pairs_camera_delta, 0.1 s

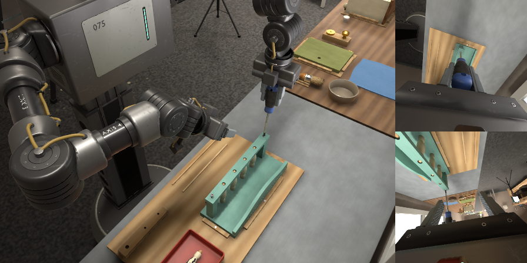R 55 -16 949, 44 7 90, -79 -44 42, 84. L 202 -91 955, 2 68 74, 84 39 -38, 32. Base. Camera 925, -2 -67 -74

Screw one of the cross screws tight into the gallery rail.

R: position x=+0 y=+0 z=+0 | L: position x=+2 y=+3 z=+1 rotation rx=+0.8 ry=+18.7 rz=+20.6 grip=-32
